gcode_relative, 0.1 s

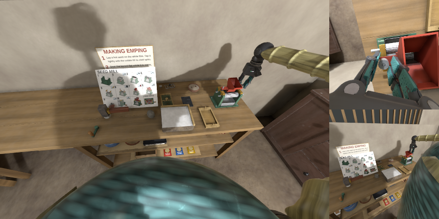R 864 -451 177, -1 -1 -100, 18 98 -1, 31. Camera 127 10 675, 63 10 -77, 15 -99 0

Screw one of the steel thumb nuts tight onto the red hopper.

G91 G1 X0.0 Y0.0 Z0.0 A0.1 B0.0 C-0.1 S0.0
